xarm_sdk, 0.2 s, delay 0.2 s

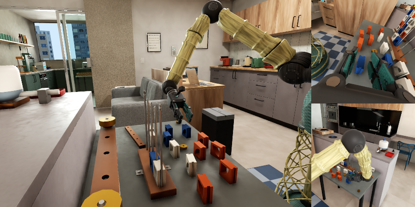R 599 -461 89, 28 84 -47, 95 -32 0, 38. Base. Camera 1145 106 350, -55 -80 -24, -82 57 -3
arm.set_servo_cartesian([598.6, -460.8, 88.8, -179.6, -62.0, 71.0])
arm.set_gripper_position(287)
base.move(0.0, 0.0, 0.0)

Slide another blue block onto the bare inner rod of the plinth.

arm.set_servo_cartesian([599.1, -460.7, 85.3, -179.7, -61.8, 71.3])
base.move(-0.1, 0.0, 0.0)
